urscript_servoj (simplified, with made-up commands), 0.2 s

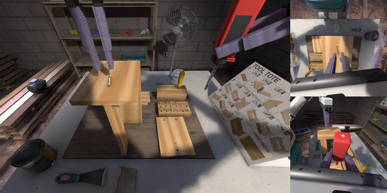R joints 112 73 -74 109 -46 71 -25, 419 -177 437, 28 77 -57, 94 -34 0, 42. L joints 128 26 -88 87 -55 108 77, 401 99 406, 1 -2 -100, -17 99 -2, 20. Torso joints 314. Base. Head 0 43. Camera 153 -1 528, 73 0 -68, 0 -100 0
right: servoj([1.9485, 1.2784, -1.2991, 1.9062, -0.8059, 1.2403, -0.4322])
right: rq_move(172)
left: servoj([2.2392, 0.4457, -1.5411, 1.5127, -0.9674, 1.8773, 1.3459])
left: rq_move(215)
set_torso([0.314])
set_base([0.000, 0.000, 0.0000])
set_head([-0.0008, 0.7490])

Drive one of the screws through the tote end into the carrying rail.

right: servoj([1.9507, 1.2776, -1.2975, 1.9050, -0.8047, 1.2416, -0.4303])
right: rq_move(192)
left: servoj([2.2517, 0.4328, -1.5662, 1.5066, -0.9537, 1.8787, 1.3512])
set_base([0.000, 0.000, 0.0001])
set_head([0.0018, 0.7487])
